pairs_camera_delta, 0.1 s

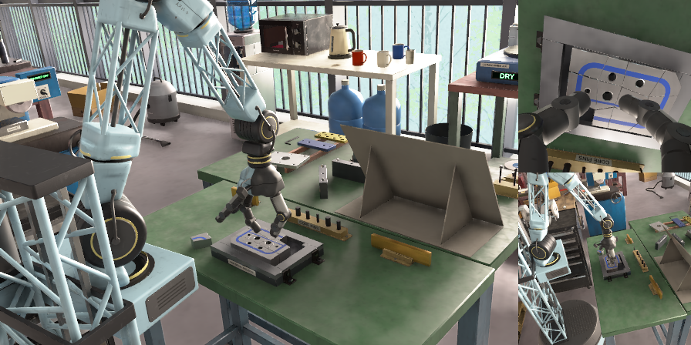R 16 142 1394, 8 93 37, -83 -15 54, 32, tips 0 -29 176, 30 125 157, 0 27 178, -30 125 157. Camera 767, -9 -92 -38

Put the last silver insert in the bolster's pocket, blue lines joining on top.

position x=-47 y=-11 z=+25 rotation rx=-0.8 ry=-12.8 rz=-5.5 grip=+3 thumb thumb_x=+0 thumb_y=-2 thumb_z=+0 index index_x=+0 index_y=+0 index_z=+1 middle middle_x=+0 middle_y=+2 middle_z=+0 ring ring_x=+0 ring_y=+0 ring_z=+0
